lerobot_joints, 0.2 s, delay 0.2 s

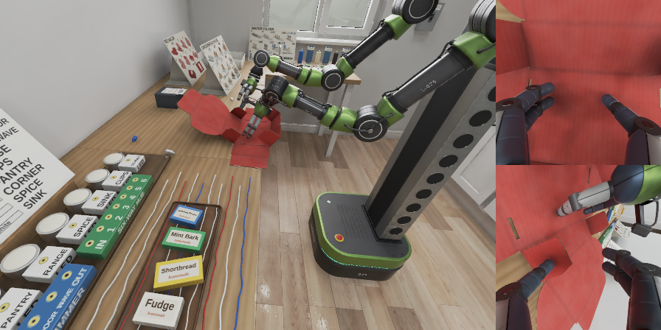R joints 2 33 73 17 -88 -81, 733 -92 95, 30 83 -48, -14 53 83, 71, tips 0 -45 145, 12 43 147, -12 43 147. L joints -16 24 82 29 -75 94, 688 17 24, 46 7 -88, -3 -100 -9, 70, tips 0 44 146, 12 -43 147, -12 -43 147. Torso joints 550. Base. Camera 637 887 506, 4 -79 -62, -100 -8 4
{"right_j1.pos": 1.8, "right_j2.pos": 33.3, "right_j3.pos": 73.2, "right_j4.pos": 17.5, "right_j5.pos": -87.7, "right_j6.pos": -81.4, "right_grip.pos": 56, "right_thumb_x.pos": 0.0, "right_thumb_y.pos": -45.0, "right_thumb_z.pos": 145.3, "right_index_x.pos": 11.5, "right_index_y.pos": 42.9, "right_index_z.pos": 146.6, "right_middle_x.pos": -11.5, "right_middle_y.pos": 42.9, "right_middle_z.pos": 146.6, "left_j1.pos": -16.4, "left_j2.pos": 24.5, "left_j3.pos": 82.2, "left_j4.pos": 29.2, "left_j5.pos": -75.3, "left_j6.pos": 93.9, "left_grip.pos": 56, "left_thumb_x.pos": 0.0, "left_thumb_y.pos": 44.0, "left_thumb_z.pos": 145.7, "left_index_x.pos": 11.5, "left_index_y.pos": -43.1, "left_index_z.pos": 146.6, "left_middle_x.pos": -11.5, "left_middle_y.pos": -43.1, "left_middle_z.pos": 146.6, "t1.pos": 549.7, "forward.pos": 0.0, "left.pos": 0.0, "turn_left.pos": 0.0}

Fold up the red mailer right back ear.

{"right_j1.pos": -1.9, "right_j2.pos": 35.9, "right_j3.pos": 64.7, "right_j4.pos": 15.5, "right_j5.pos": -81.8, "right_j6.pos": -79.6, "right_grip.pos": 55, "right_thumb_x.pos": 0.0, "right_thumb_y.pos": -42.9, "right_thumb_z.pos": 146.3, "right_index_x.pos": 11.5, "right_index_y.pos": 42.8, "right_index_z.pos": 145.9, "right_middle_x.pos": -11.5, "right_middle_y.pos": 42.8, "right_middle_z.pos": 145.9, "left_j1.pos": -17.2, "left_j2.pos": 24.9, "left_j3.pos": 79.9, "left_j4.pos": 27.2, "left_j5.pos": -74.7, "left_j6.pos": 93.9, "left_grip.pos": 65, "left_thumb_x.pos": 0.0, "left_thumb_y.pos": 55.8, "left_thumb_z.pos": 146.3, "left_index_x.pos": 11.5, "left_index_y.pos": -43.3, "left_index_z.pos": 146.3, "left_middle_x.pos": -11.5, "left_middle_y.pos": -43.3, "left_middle_z.pos": 146.3, "t1.pos": 548.8, "forward.pos": 0.0, "left.pos": 0.0, "turn_left.pos": 0.0}
